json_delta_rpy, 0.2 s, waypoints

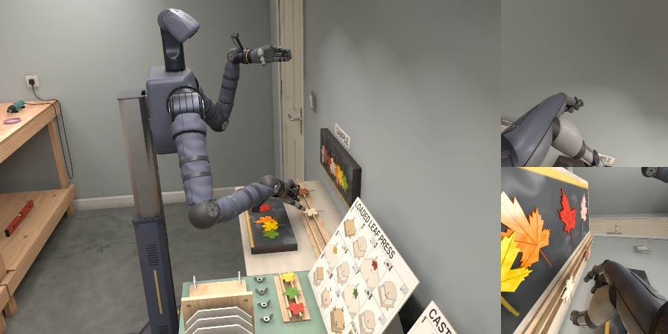R 460 -121 78, 75 1 -66, 0 100 2, 39, tips 15 9 124, 15 84 125, 6 43 74, -10 40 66, -21 39 59. L 463 224 579, 28 -94 -21, -93 -20 -32, 96, tips 15 12 123, 21 -106 124, 4 -106 125, -13 -107 122, -28 -104 102. Camera 45 -1626 857, 14 92 -37, 98 -17 -5

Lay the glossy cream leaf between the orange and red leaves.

{"right": {"position": {"x": 49.5, "y": 25.2, "z": -1.9}, "rotation": {"roll": -0.3, "pitch": -5.8, "yaw": 2.8}, "thumb": {"thumb_x": 0.1, "thumb_y": 0.5, "thumb_z": 0.0}, "index": {"index_x": 0.0, "index_y": 0.2, "index_z": 0.0}, "middle": {"middle_x": 0.0, "middle_y": 0.1, "middle_z": -0.5}, "ring": {"ring_x": -0.1, "ring_y": -0.1, "ring_z": 0.0}, "little": {"little_x": -0.5, "little_y": 0.0, "little_z": -1.2}}, "left": {"position": {"x": 0.4, "y": -0.5, "z": 0.3}}}
